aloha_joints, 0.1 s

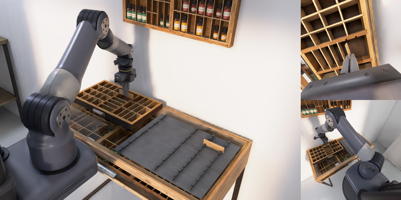R joints -18 64 57 0 59 -72, 621 180 60, 0 -1 -100, 100 -1 0, 3. Torso joints 506. Base. Camera -343 -670 780, 70 50 -51, 60 -80 3
[-0.311, 1.117, 0.990, -0.005, 1.034, -1.250, 0.03, 0.506, 0.000, 0.000, 0.000]

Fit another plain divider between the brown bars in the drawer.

[-0.324, 1.130, 0.970, -0.003, 1.039, -1.239, 0.00, 0.506, 0.000, 0.000, 0.000]
